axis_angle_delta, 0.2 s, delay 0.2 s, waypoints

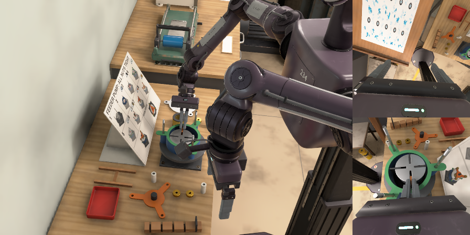R 367 -374 115, 16 63 -76, 97 -25 0, 4. L 415 297 541, 0 0 -100, 0 -100 0, 110. Base. Camera 611 836 1245, -13 -74 -66, -99 14 4

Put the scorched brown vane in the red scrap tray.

right position: 0.0 0.2 0.2; rotation: -0.64 0.55 -0.53 0.6; gripper: 0.0
left position: 0.0 0.0 0.0; rotation: -0.32 -0.94 0.14 0.1
base: 0.0 0.0 0.0
